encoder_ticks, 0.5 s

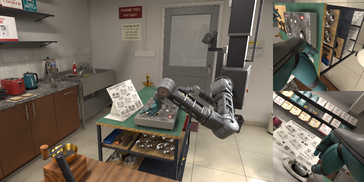R joints -4 16 -22 135 6 -38 8, 494 -57 1020, 68 34 -65, 58 29 76, 22, tips 15 28 125, 24 66 125, 7 65 125, -10 40 66. L joints 143 123 -105 103 -80 95 56, 346 642 1105, 71 29 -64, -3 92 38, 96, tips 15 12 123, 21 -106 124, 4 -106 125, -13 -107 122. Torso joints 338. Base. Camera -154 1477 1496, 54 -80 -26, -83 -56 0
1997,2227,1799,3588,2112,1616,2137,22,15,28,125,24,66,125,7,65,125,-10,40,66,3671,3442,855,3218,1138,3131,2690,96,15,12,123,21,-106,124,4,-106,125,-13,-107,122,338,0,0,2048

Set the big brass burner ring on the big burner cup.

1998,2228,1800,3588,2113,1616,2137,23,15,28,125,24,66,125,7,65,124,-10,40,66,3672,3442,854,3218,1139,3131,2690,96,15,12,123,21,-106,124,4,-106,125,-13,-107,122,338,17,-73,2143
